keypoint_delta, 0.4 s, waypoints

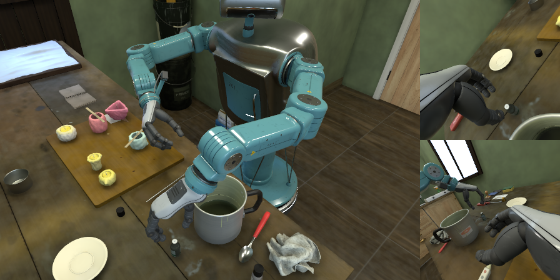R -100 534 680, 77 46 -44, -50 1 -87, 40, tips 15 19 124, 24 75 125, 6 74 125. L -74 551 387, 0 100 0, 90 0 43, 40, tips 15 -19 124, 24 -75 125, 6 -74 125. Camera 656, 1 62 78, 100 -1 0

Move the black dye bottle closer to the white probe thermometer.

R500514497507490501503489493t500500500i500500500m500499500 L500520501495501497503500501t500500500i500500500m500500500
